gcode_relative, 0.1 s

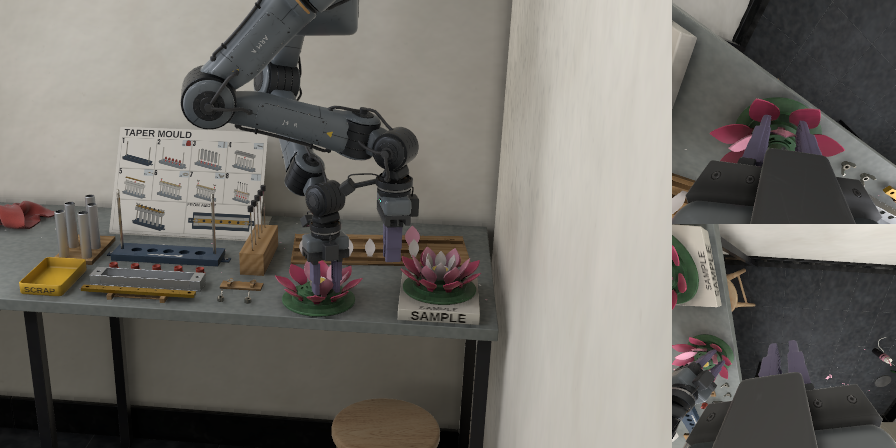R 142 -250 242, 0 0 -100, 0 -100 0, 15. L 43 -2 60, 1 -5 -100, -98 -20 0, 37. Base. Camera -158 -1797 898, 11 93 -36, 99 -12 1

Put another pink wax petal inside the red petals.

T2 G91 G1 X0.0 Y0.0 Z0.0 A0.0 B0.0 C0.0 S33.1
